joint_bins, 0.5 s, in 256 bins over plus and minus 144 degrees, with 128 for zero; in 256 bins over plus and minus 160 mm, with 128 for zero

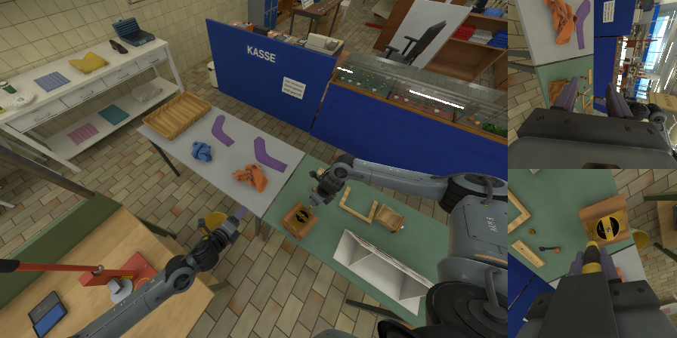R joints 45 71 -75 101 -65 -18 -77, 365 -422 279, 0 0 -100, -19 98 0, 30. L joints 42 37 -88 112 1 -27 -51, 429 -68 383, 49 -74 -47, 7 -50 86, 51. Torso joints 757. Base. Camera 222 -29 1056, 48 -22 -85, -42 -91 0

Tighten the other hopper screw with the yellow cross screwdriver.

129 128 126 127 129 128 96 1 128 128 128 128 128 128 128 140 128 128 128 128
